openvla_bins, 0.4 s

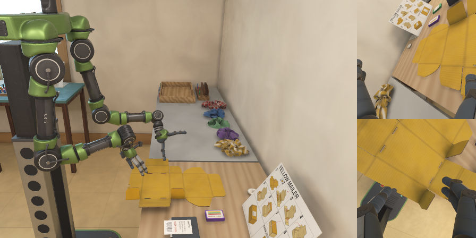R -213 262 1395, 34 86 37, 63 8 -77, 104, tips 0 -61 146, 12 60 147, -12 60 147. L -15 168 1606, 73 55 -40, -59 81 2, 126, tips 0 102 128, 12 -102 129, -12 -101 129. Base. Camera 1739, 3 -92 -39

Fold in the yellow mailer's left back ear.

140 169 146 129 130 135 211 128 128 128 128 128 128 128 128 128 156 114 143 125 175 106 255 128 128 128 128 128 128 128 128 128 128 128 128
